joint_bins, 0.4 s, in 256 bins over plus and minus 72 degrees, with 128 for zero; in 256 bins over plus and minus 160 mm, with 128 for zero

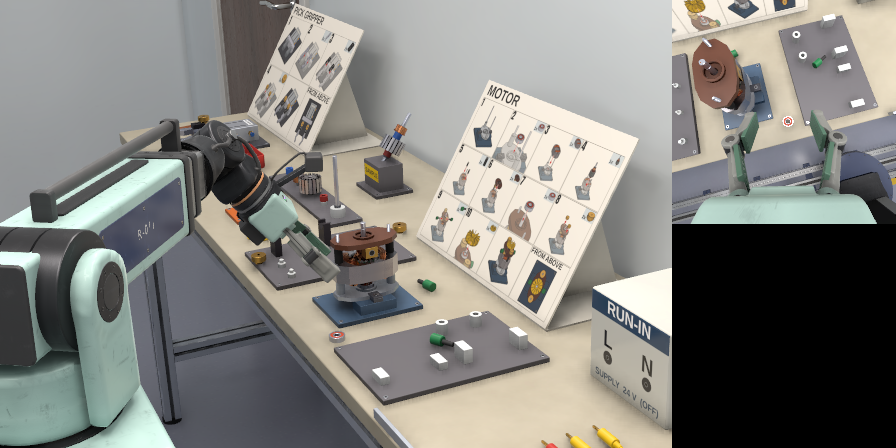R joints -53 86 26 26 -38 -73 -106, 495 375 113, 62 -15 -77, -23 -97 1, 67. Torso joints 640. Base. Camera -27 -997 729, 34 87 -36, 92 -39 -6

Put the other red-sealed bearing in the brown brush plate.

125 118 130 130 118 132 143 178 128 128 128 128
